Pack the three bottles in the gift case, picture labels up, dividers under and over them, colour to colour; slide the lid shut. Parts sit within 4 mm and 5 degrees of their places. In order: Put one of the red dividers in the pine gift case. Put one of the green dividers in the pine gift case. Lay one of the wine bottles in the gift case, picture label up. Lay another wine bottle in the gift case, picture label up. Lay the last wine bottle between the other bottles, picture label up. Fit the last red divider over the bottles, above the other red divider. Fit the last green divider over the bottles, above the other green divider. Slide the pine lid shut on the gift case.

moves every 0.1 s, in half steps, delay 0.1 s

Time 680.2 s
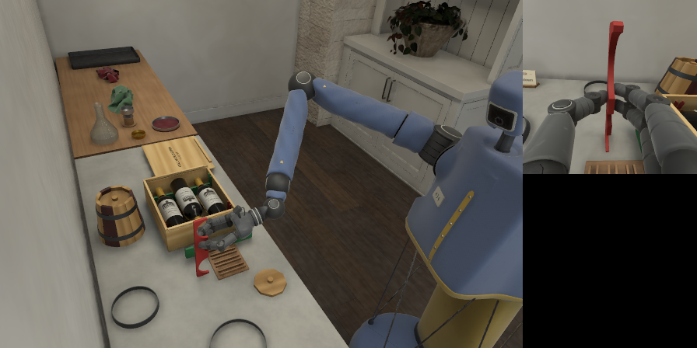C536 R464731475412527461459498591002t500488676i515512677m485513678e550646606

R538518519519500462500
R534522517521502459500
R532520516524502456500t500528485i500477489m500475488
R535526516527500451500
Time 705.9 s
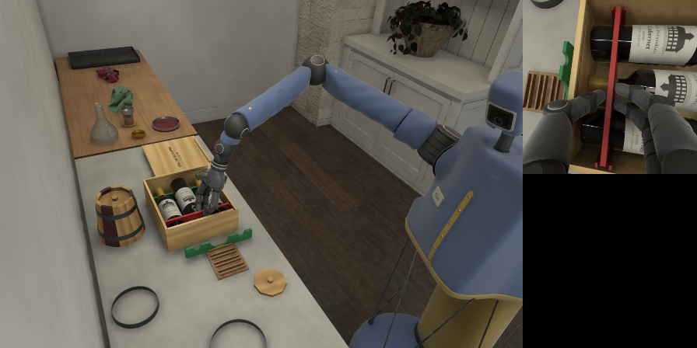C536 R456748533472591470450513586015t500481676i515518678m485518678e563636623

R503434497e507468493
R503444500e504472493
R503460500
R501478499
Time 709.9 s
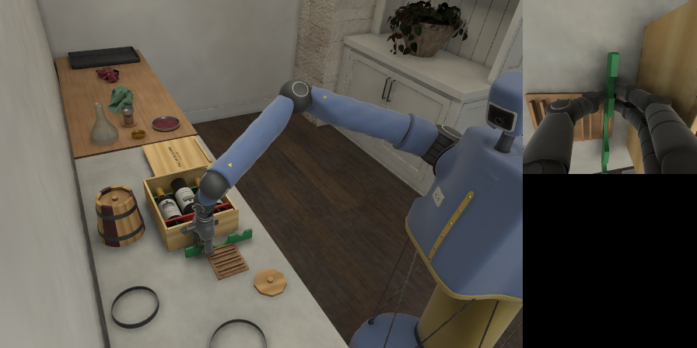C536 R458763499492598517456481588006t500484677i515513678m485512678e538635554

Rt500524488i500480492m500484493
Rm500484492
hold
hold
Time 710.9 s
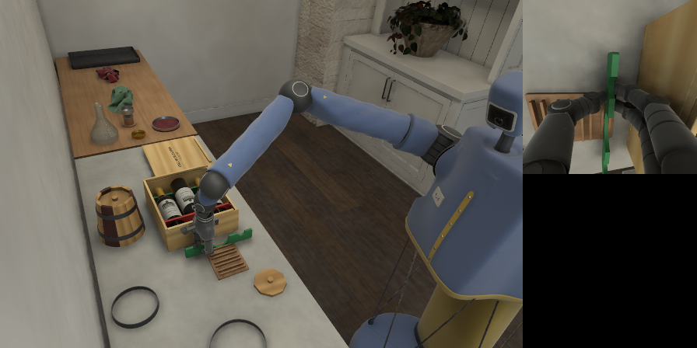C536 R458763499492598517456481588003t500486676i515512678m485512677e538635555

R503480500494500497500
R501468501490500496500
R501458501486500497500
R501444501483500503500
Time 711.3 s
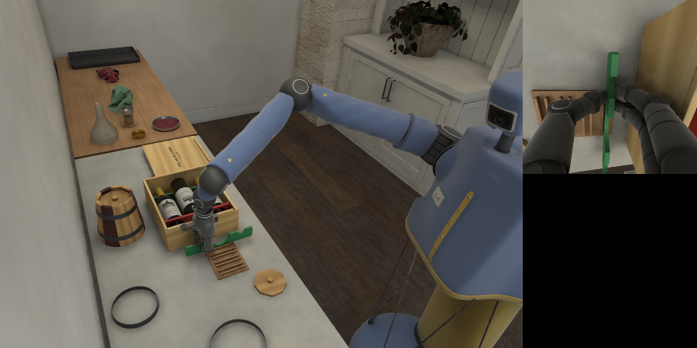C536 R459760499494599513456486588003t500486676i515512678m485512677e539634558

R500432500482500510500
R497424497480500523500e529468589
R494420491477498534500e536468602
R490422487476500541500
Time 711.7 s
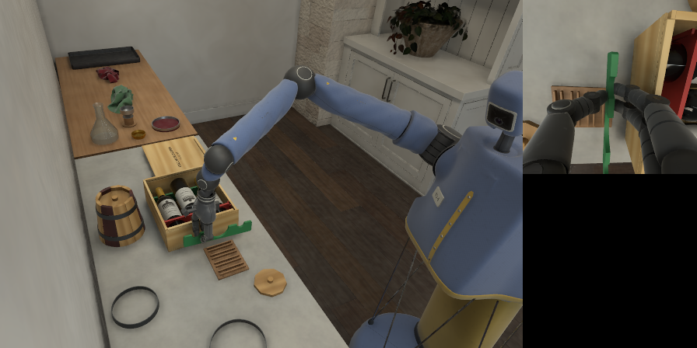C536 R458748499486599500456494590003t500486676i515511678m485512677e543627573

R485424482476500544500
R479430479476500547500
R476438476476500547500
R476448476476500547500
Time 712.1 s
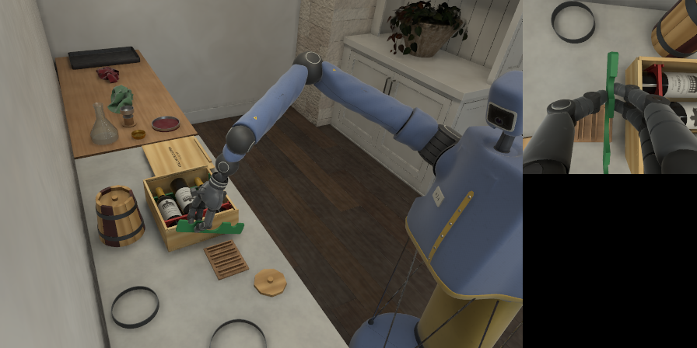C536 R453732495456588484457495590003t500486676i515511678m485512677e551623594

R473454473476500547500
R472462472476500549500e510548555
R470472470476498549500e504558547
R470484470474498548500e497574540
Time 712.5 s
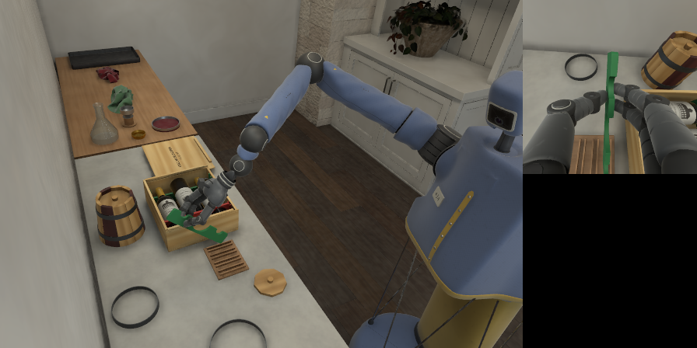C536 R446721490430565471459496591003t500486676i515511678m485512677e555629606

R469496472476500547500e491586531
R472504474477500545500e484586515
R478512477480500539500
R485512484486500531500
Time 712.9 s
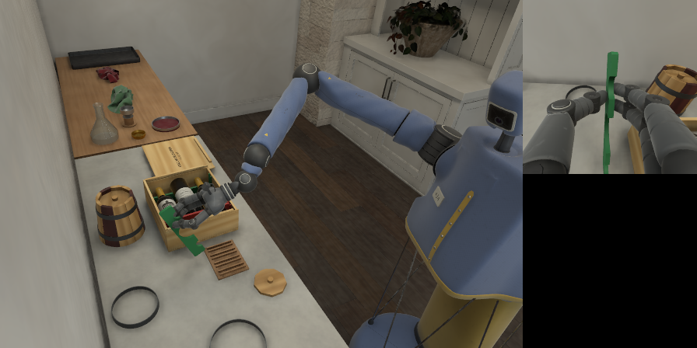C536 R439719484414534463460498591003t500486676i515511678m485512677e554642611

R490510490490500521500
hold
hold
hold
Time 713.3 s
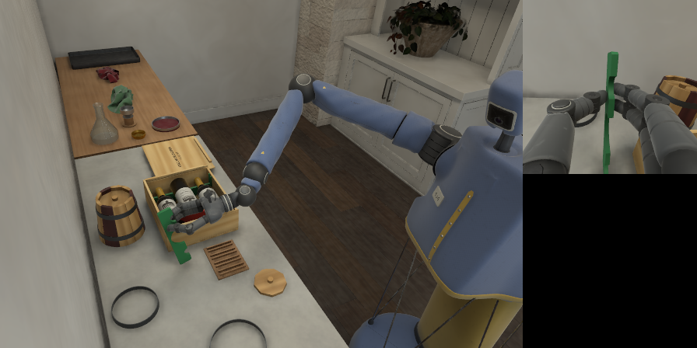C536 R436721482410518461460499592003t500486676i515511678m485512677e551651610

hold
hold
hold
R503498497
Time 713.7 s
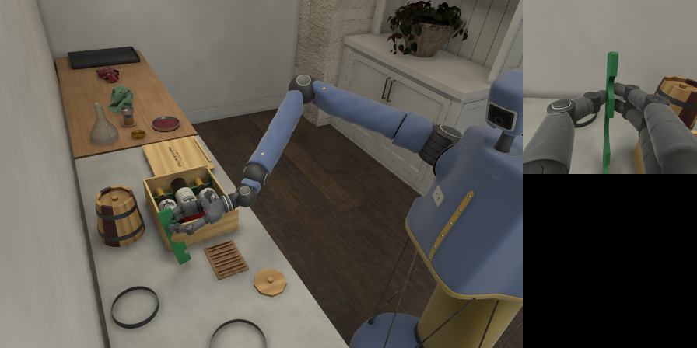C536 R436721482410518461460499592003t500486676i515511678m485512677e551651610

R503498494
hold
R503498497
hold
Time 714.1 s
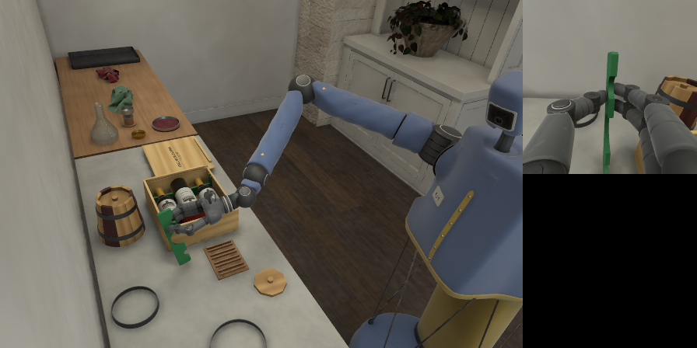C536 R436721481410518461460499592003t500486676i515511678m485512677e551651610

hold
R500500497
R496502496500500503500
R492506494
R492510494
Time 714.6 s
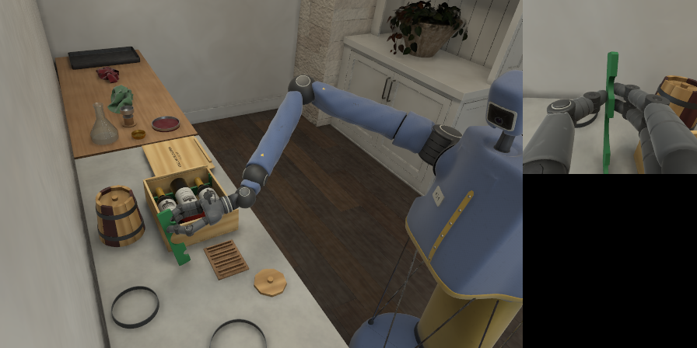C536 R436721481410517461460499592003t500486676i515511678m485512677e550652609

R496508496
R501504499
hold
hold
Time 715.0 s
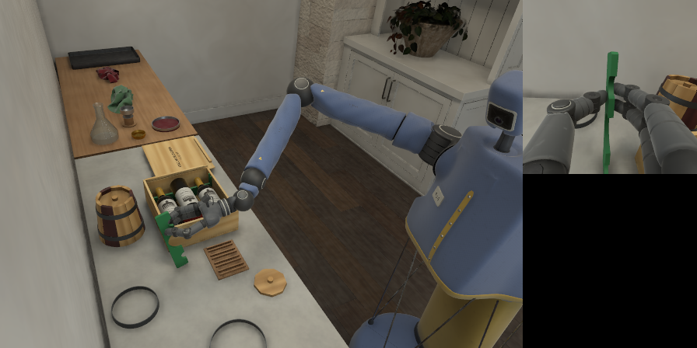C536 R434724480410517461460498592003t500486676i515511678m485512677e549654608

hold
hold
R501500499
R501502499
hold
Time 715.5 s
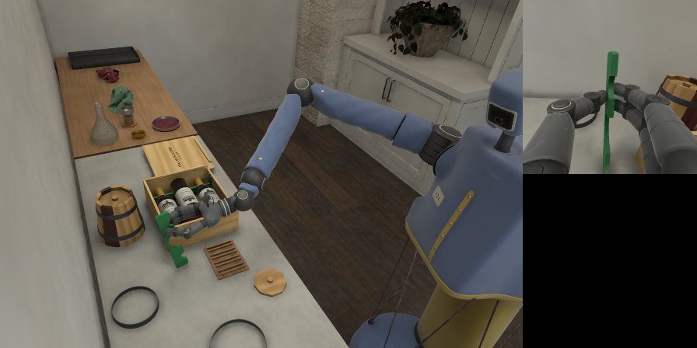C536 R434724481410516461460499592003t500486676i515512678m485512677e549654608

hold
R513502501
R525502509
R541500519
R554502526
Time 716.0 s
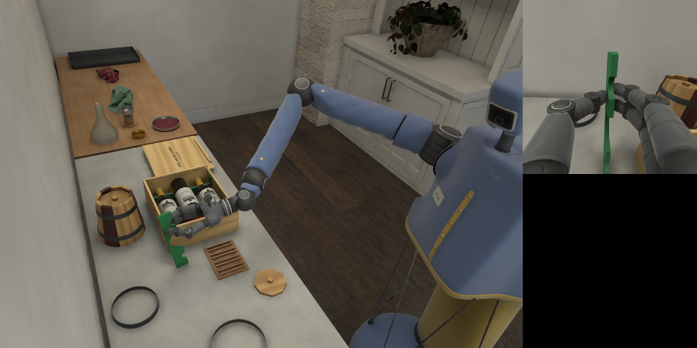C536 R436724481410516461460499592003t500486676i515511678m485512677e550654609

R561502527
R562502529503500497500e525492540
R563504527506498492500e529484541
R562508526507498487500e531480540
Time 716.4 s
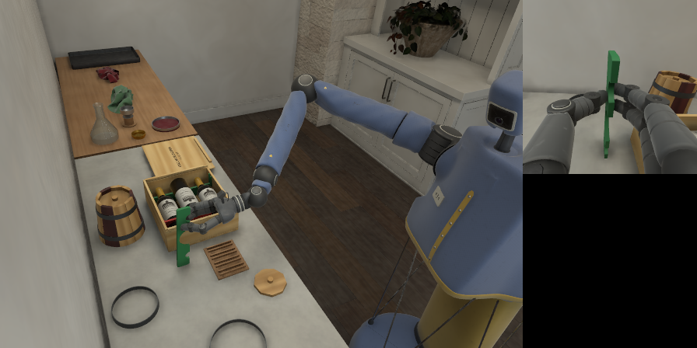C536 R448724487409516461460498592003t500487676i515511678m485512678e555653617

R559510526510500479500
R558512524516500470500t500522489i500481492m500482492
R552514522519500465500
R548514520521500459500
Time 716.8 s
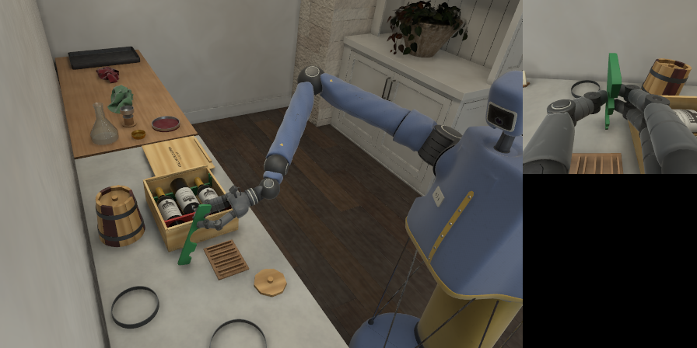C536 R460726493413530462459498591003t500487675i515512678m485513678e561647625

R544516519523500455500e506424477
R541516519524500451500e499420462
R541518519526500449500e493424450
R539522517527502451500
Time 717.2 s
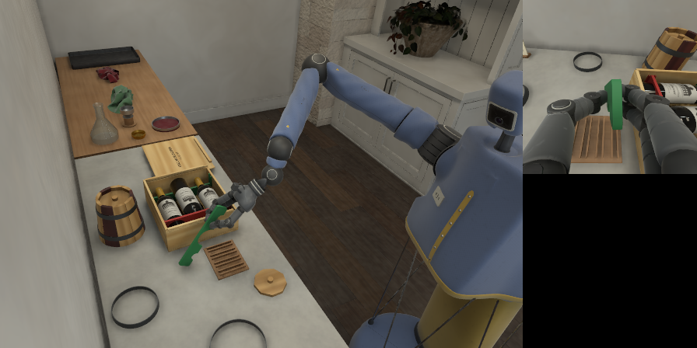C536 R469730497426559467458497591003t500487676i515512678m485513678e563633622

R532524516527502451500m500481491
R531526514526502449500
R528528511526500449500
R527532510527500451500
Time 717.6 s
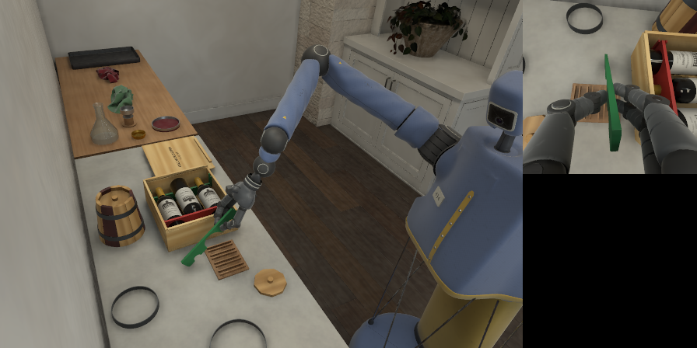C536 R477737502451585480457496590003t500487676i515512678m485513678e560622610

R525536509527500451500e457486399
R523538506526500452500e455496395
R518530504521500459500
R514522503516500470500
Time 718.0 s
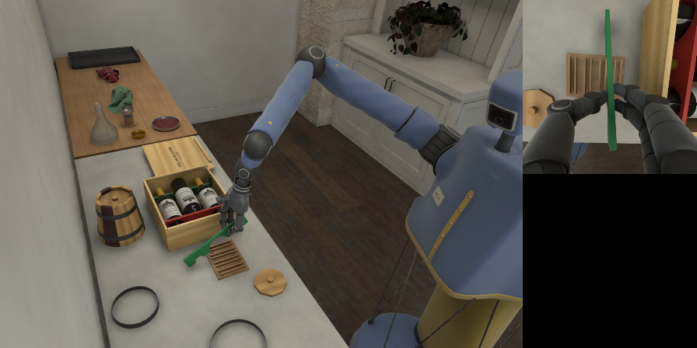C536 R483745505483599496455496589003t500487676i515512678m485513678e553618592

R510512501509500483500
R506504500504500493500
hold
hold
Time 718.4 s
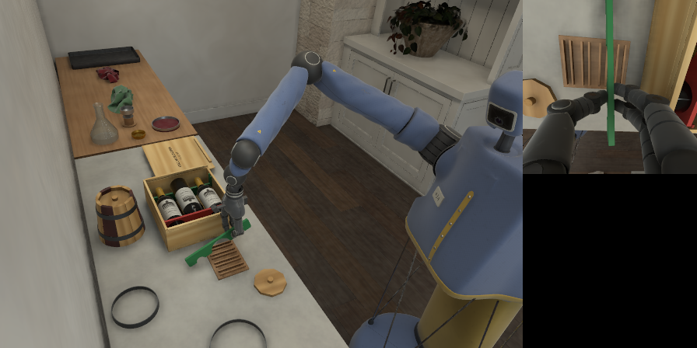C536 R485749506497600503455496589003t500487676i515512678m485513678e549620583

R503486497
R503472497
R501450499501500499500t500521490m500480490
R500432500
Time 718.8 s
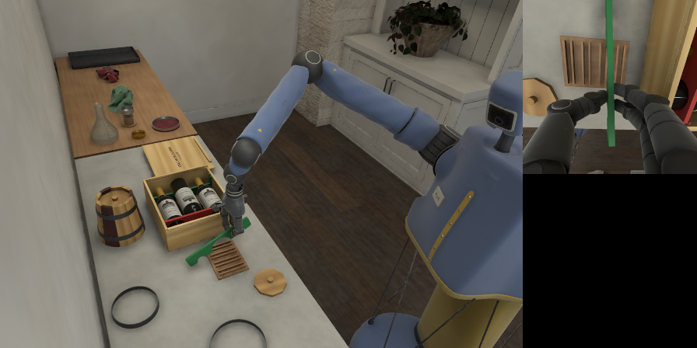C536 R485746505497600503455496589003t500487676i515512678m485513678e550618583

R497412506501500501500
R491404514499500504500
R481406532499500507500e534458528
R471416554497502508500e535464538
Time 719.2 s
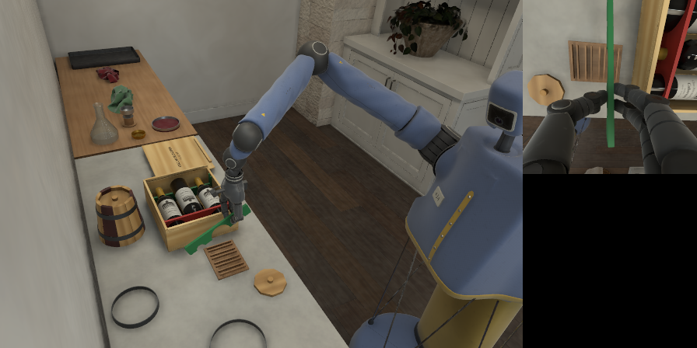C536 R484730507496600503455495589003t500487676i515512679m485513677e554610585

R460430570496502510500e534478548
R451444585497502511500
R447460592497502511500
R443468596496502513500
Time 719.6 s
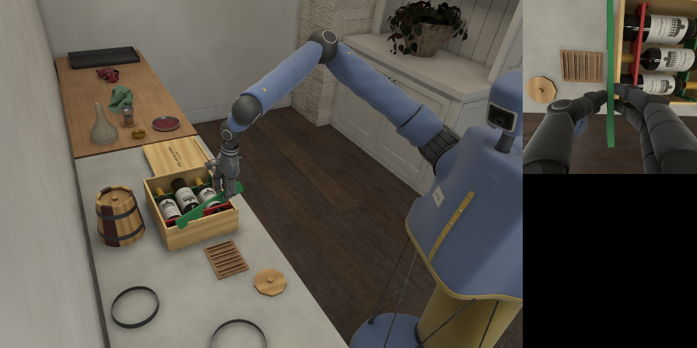C536 R476715522489599500456495590003t500487676i515512679m485513677e562603595

R444480597496500513500
R444486600497502511500
R444494597499502513500
R443502599497502514500e508550562
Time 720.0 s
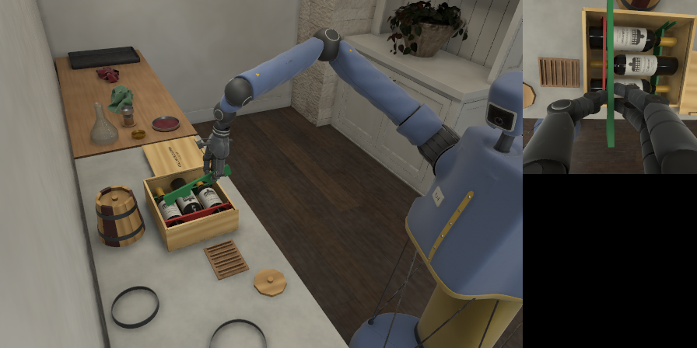C536 R463711543481598497458495590003t500487676i515512679m485513677e567606607

R444512600497502514500
R444522600496502513500
R447532592496500513500
R453542583497500514500
